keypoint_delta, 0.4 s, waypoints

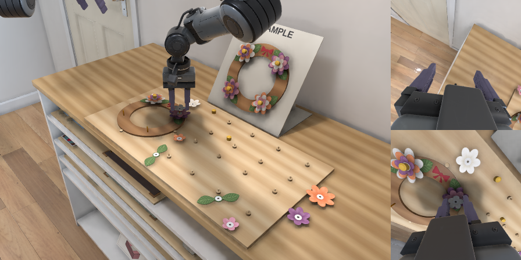R -47 556 941, 0 100 0, 100 0 3, 35. L -409 390 1436, 22 89 39, 87 0 -49, 94. Base. Camera 612, 0 57 82, 100 0 0

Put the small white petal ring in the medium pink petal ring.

R499509500505501500496501499 L500500500 B500500500
